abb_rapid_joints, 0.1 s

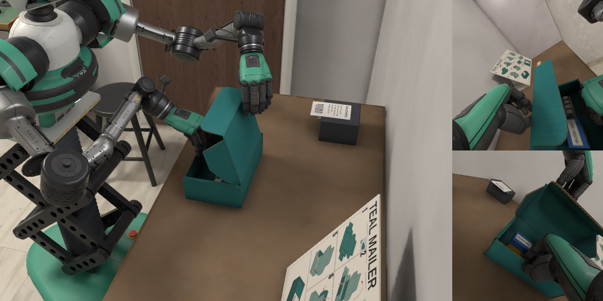R joints 73 28 -86 123 16 -92 85, 455 21 64, 24 1 -97, 97 7 24, 0, tips 15 40 124, 20 52 126, 5 53 125, -12 52 122, -28 52 109. L joints 66 25 -34 87 75 -80 -26, 580 45 198, 8 -19 -98, -39 90 -20, 6, tips 15 -35 124, 21 -56 125, 4 -57 125, -13 -57 122, -27 -59 109. Torso joints 228. Base. Camera 870 -901 861, -27 73 -63, 94 33 -2
T_ROB_R: MoveAbsJ [73.0,28.0,-85.9,122.8,16.0,-92.5,84.8], vmax, fine, tool0;
T_ROB_R: g_MoveTo 0.0;
T_ROB_R: Set_thumb [15.3,40.3,124.0];
T_ROB_R: Set_index [20.5,51.9,125.9];
T_ROB_R: Set_middle [4.6,52.7,124.8];
T_ROB_R: Set_ring [-12.4,52.1,121.6];
T_ROB_R: Set_little [-27.7,51.9,109.4];
T_ROB_L: MoveAbsJ [66.3,24.7,-34.0,87.2,75.3,-80.3,-25.5], vmax, fine, tool0;
T_ROB_L: g_MoveTo 6.3;
T_ROB_L: Set_thumb [15.0,-35.2,124.4];
T_ROB_L: Set_index [21.3,-56.3,125.2];
T_ROB_L: Set_middle [4.4,-56.6,124.9];
T_ROB_L: Set_ring [-12.7,-56.8,122.0];
T_ROB_L: Set_little [-27.2,-58.7,109.3];
Set_torso [227.5];
Set_base [0.0,0.0,0.0];

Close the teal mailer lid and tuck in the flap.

T_ROB_R: MoveAbsJ [72.9,28.0,-85.9,122.8,15.9,-92.5,85.0], vmax, fine, tool0;
T_ROB_R: Set_thumb [19.7,73.2,106.2];
T_ROB_R: Set_index [19.0,31.8,116.5];
T_ROB_R: Set_middle [4.9,45.7,121.1];
T_ROB_R: Set_ring [-11.7,47.3,119.6];
T_ROB_R: Set_little [-27.0,51.4,109.1];
T_ROB_L: MoveAbsJ [66.5,24.6,-34.0,87.0,75.3,-80.3,-25.6], vmax, fine, tool0;
T_ROB_L: g_MoveTo 4.5;
T_ROB_L: Set_thumb [16.0,-37.2,124.4];
T_ROB_L: Set_index [21.5,-56.0,125.5];
T_ROB_L: Set_middle [4.4,-56.7,125.0];
T_ROB_L: Set_ring [-12.7,-56.7,122.0];
T_ROB_L: Set_little [-27.0,-59.2,109.3];
